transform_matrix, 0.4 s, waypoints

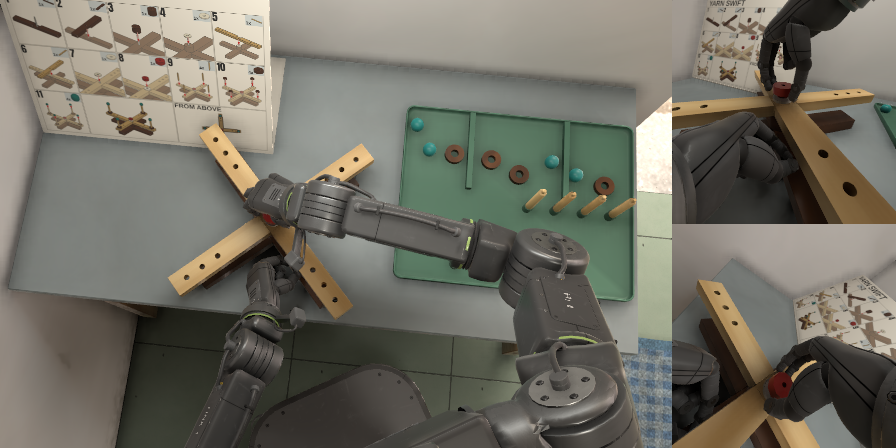R 485 -51 95, 1 1 -100, 81 59 2, 35, tips 13 15 104, 20 63 105, 5 63 105, -8 34 48, -18 34 44. L 403 -53 33, 15 -68 -71, -98 -20 0, 0, tips 15 -33 104, 14 -44 104, 6 -37 61, -8 -34 55, -18 -33 49. Base. Camera 186 -37 1130, 23 -10 -97, -40 -92 0
right matrix: -0.590 0.807 0.013 0.485 0.807 0.590 0.010 -0.051 0.001 0.017 -1.000 0.095; gripper: 0.035; thumb: 0.013 0.015 0.104; index: 0.020 0.063 0.105; middle: 0.005 0.063 0.105; ring: -0.008 0.034 0.048; little: -0.018 0.034 0.044
left matrix: 0.143 -0.979 0.146 0.403 -0.700 -0.204 -0.684 -0.053 0.700 -0.005 -0.714 0.033; gripper: 0.000; thumb: 0.015 -0.033 0.104; index: 0.014 -0.044 0.104; middle: 0.006 -0.037 0.061; ring: -0.008 -0.034 0.055; little: -0.018 -0.033 0.049
base: 0.000 0.000 0.000

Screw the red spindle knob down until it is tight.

right matrix: -0.998 0.068 -0.008 0.485 0.068 0.997 0.026 -0.053 0.010 0.026 -1.000 0.096; gripper: 0.037; thumb: 0.013 0.013 0.104; ring: -0.008 0.034 0.053; little: -0.017 0.032 0.048
left matrix: 0.146 -0.979 0.142 0.402 -0.704 -0.204 -0.680 -0.052 0.695 -0.001 -0.719 0.029; thumb: 0.013 -0.032 0.104; index: 0.013 -0.046 0.105; middle: 0.006 -0.037 0.060
